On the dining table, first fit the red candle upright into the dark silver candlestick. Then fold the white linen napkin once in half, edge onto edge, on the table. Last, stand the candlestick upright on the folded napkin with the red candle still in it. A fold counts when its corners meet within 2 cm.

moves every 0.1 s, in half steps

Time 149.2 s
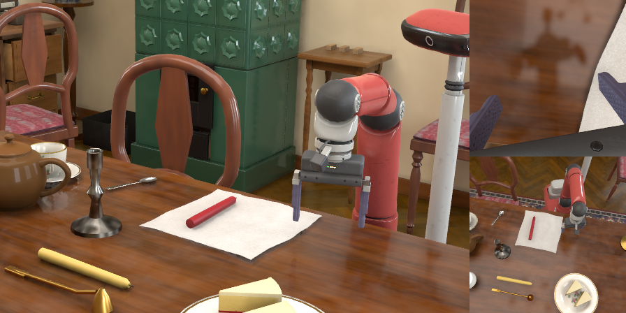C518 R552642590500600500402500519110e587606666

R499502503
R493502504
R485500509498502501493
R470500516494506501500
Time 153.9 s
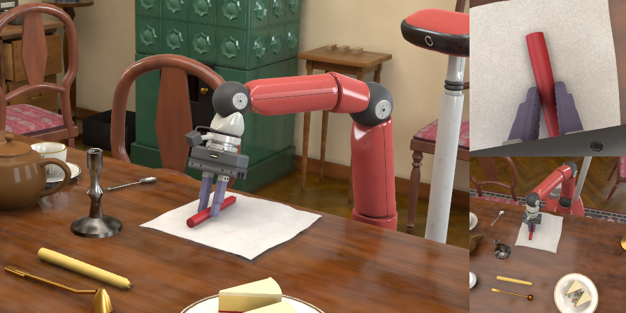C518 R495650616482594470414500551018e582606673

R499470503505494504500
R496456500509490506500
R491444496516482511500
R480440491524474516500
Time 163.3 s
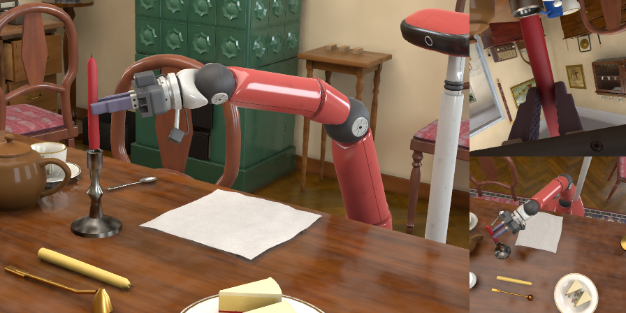C518 R440593601404517478522500403018e567611657

R504506500
R504512500
R503514501
R501516502
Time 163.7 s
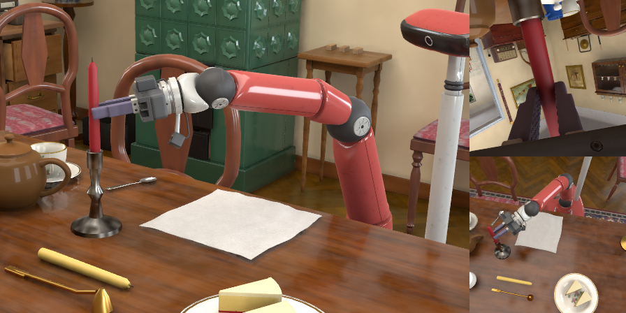C518 R441596601404517478522500403018e568611657

R501514502
R501512502
hold
hold
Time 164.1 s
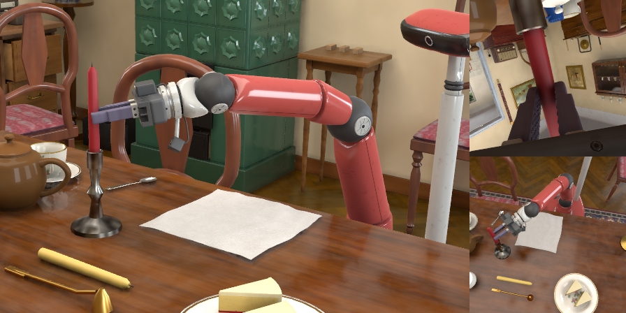C518 R440597601404517478522500403018e569611657

hold
R503506501
R503512501
R503520501
R504526502
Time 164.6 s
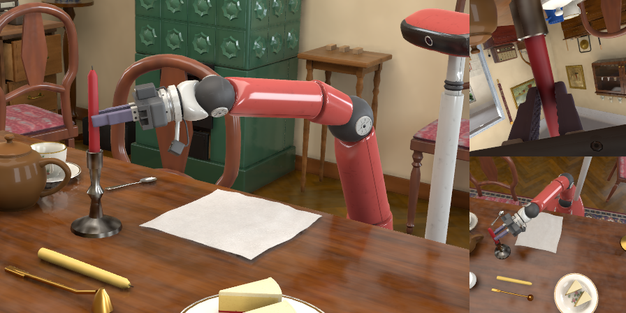C518 R441600601404517478522500403018e569611658

R503522501
R501516502
hold
hold
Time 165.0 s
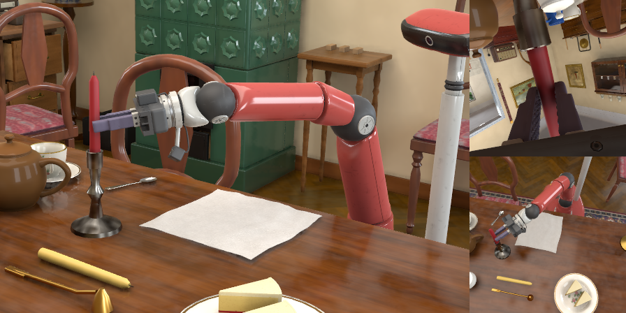C518 R441601601404516478523500403018e570610658

hold
R500510500
R500506500
R500502500
R501498502
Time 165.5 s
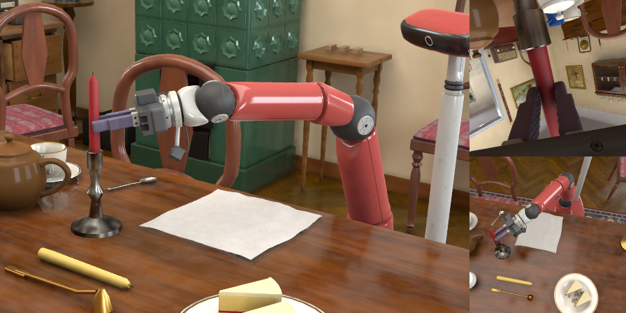C518 R441601601404517478522500403018e570610658

hold
hold
hold
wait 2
R504496502
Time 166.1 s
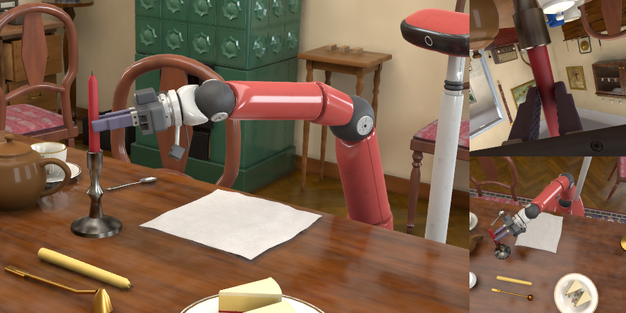C518 R441601601404517478522500403018e570610658

hold
hold
hold
R501498502
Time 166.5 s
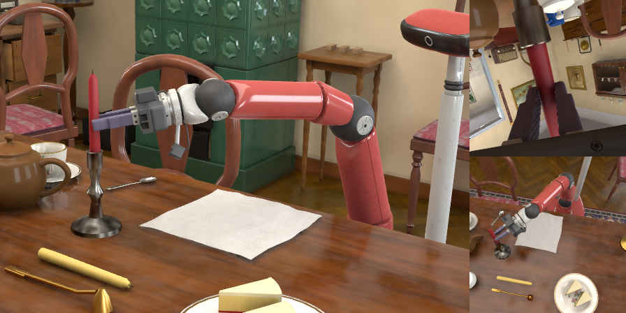C518 R441601601404517478522500403018e570610658

R501494502
hold
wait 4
R503502501
hold
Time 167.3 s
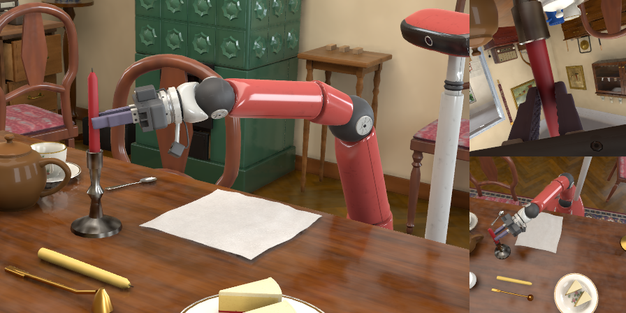C518 R441600601404517478522500403018e570611658

hold
R503494501
R503486501
R502472503
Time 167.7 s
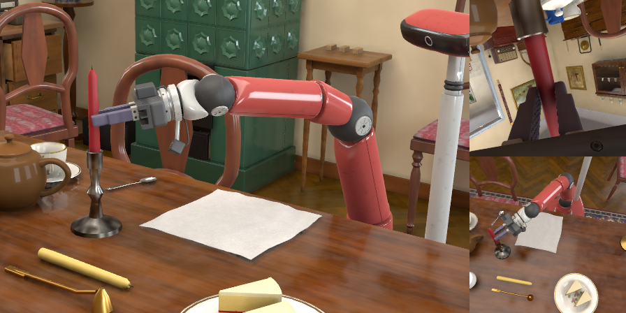C518 R441598601404518478522500403018e569611658

R502462503
R503466501
R504476502
R503490501
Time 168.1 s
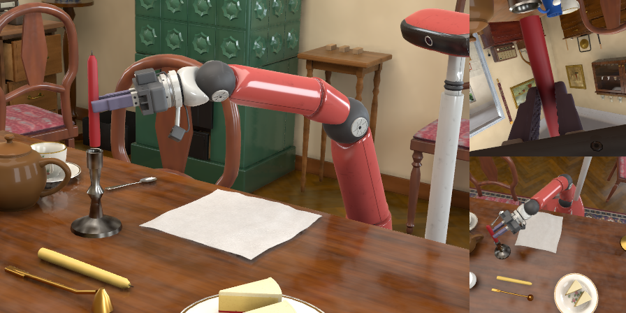C518 R441592601404517478522500403018e567611657

R501496502
hold
hold
R502506503
R502510503
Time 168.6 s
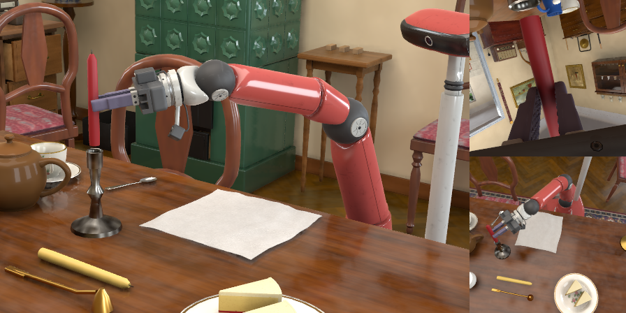C518 R441592601404517478522500403018e567611657

R501514502
R501520502
R503522501501500502500
R503518501
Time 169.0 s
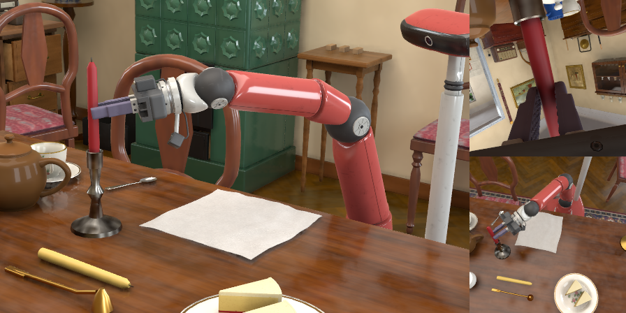C518 R440596601404517478523500403018e568611657

R501514502
R501512502
hold
hold
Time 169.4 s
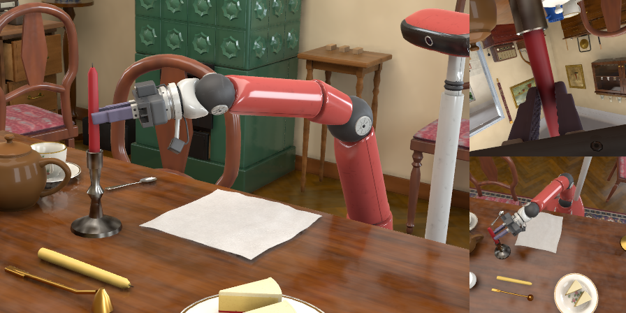C518 R441598601404517478522500403018e569611658

hold
R501506502
R501512502
R501518502
R501522502499502498500
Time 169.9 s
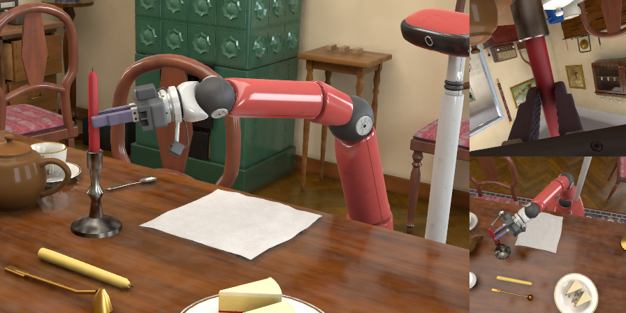C518 R440600601404517478522500403018e570611658

R499524503501500497500
R498522501501500495500
R498522501
R498526501502502492500
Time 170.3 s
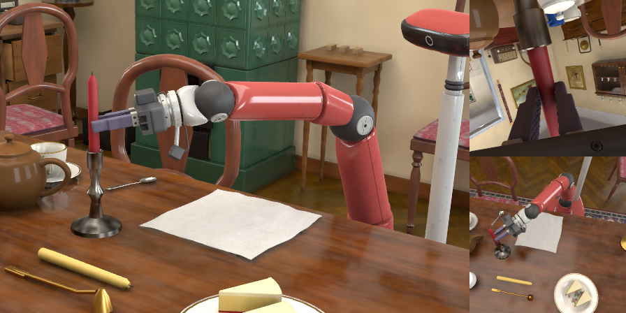C518 R440601601404517478523500403018e570610657

hold
hold
R498528501
R496532500503502489500
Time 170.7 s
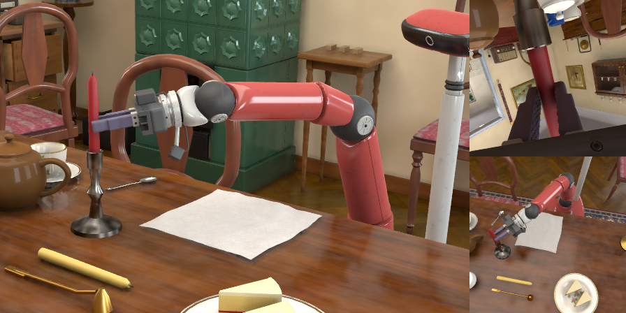C518 R440601601404517478522500403018e570611657

R496540500503502486500
R496546500505502485500
R495550499
R493554500506502482500
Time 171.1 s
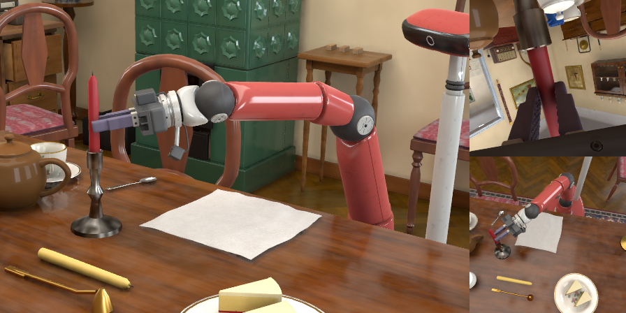C518 R440601601404517477523500403018e569611657

hold
hold
R496538500504504488500
R498524501503504493500
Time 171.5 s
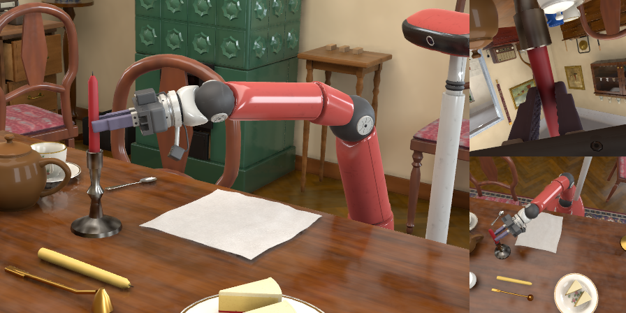C518 R440601601404517477523500403018e569611657

R498514501500502496500
R501506502501502497500
R501504502502502499500
R501504502500500500530
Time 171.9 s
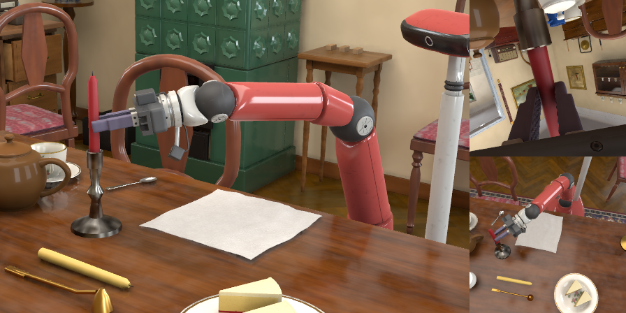C518 R441601601404517478522500402019e570611658

hold
hold
hold
R504500502
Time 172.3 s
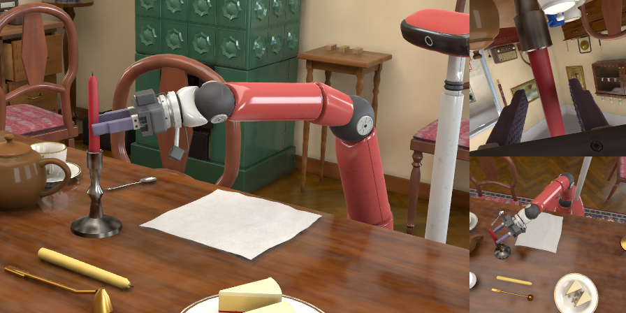C518 R440602601404517478522500403048e570611658

R512500504
R523500507
R542498512499502498500
R557498517497504499500
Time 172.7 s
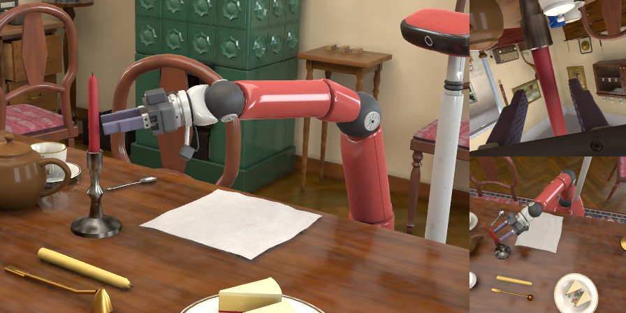C518 R447601602404517479521500402048e574609661

R564500524490512499500
R560508534481524495500
R552516539470536493500
R542522547463548492500
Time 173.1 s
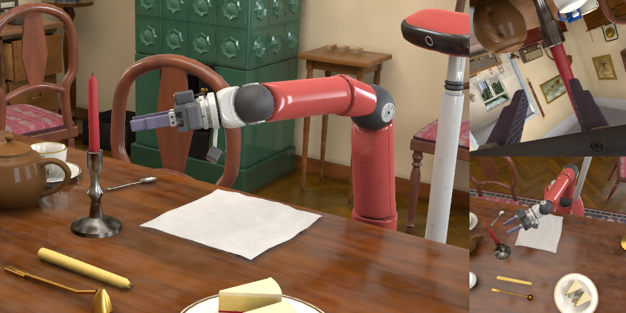C518 R459603610402518496501482402048e582607668

R537528550457554491500
R537530550454556490500
R537532550453556489500
R539534549453558489500
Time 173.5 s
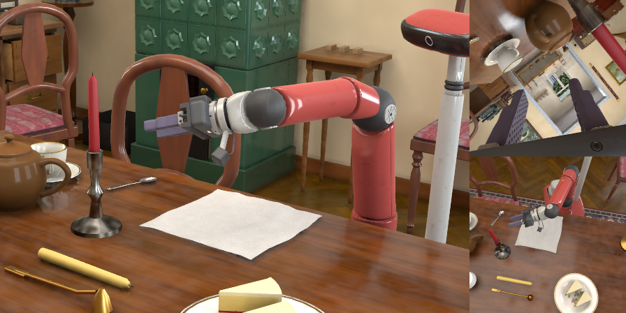C518 R467609621409529528461452422048e582607665

R539536549453558489500
R541536548453556489500
R540534546455556488500
R539536542456556489500
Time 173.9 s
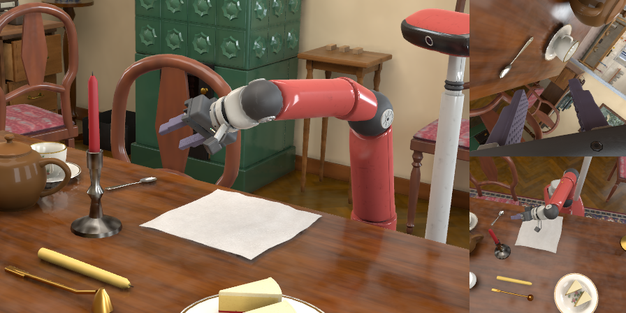C518 R476616630428550549432436465048e580608660

R540540539456556489500
R540542539453556489503
R537542538453556489500
R536544537454556490500
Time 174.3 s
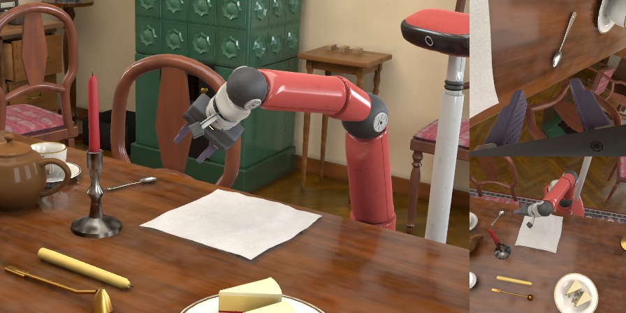C518 R484625638455572553423439519051e577609658

R535546535454556490500
R537544534454554490503
R536544532454556490500
R535542530453556489500
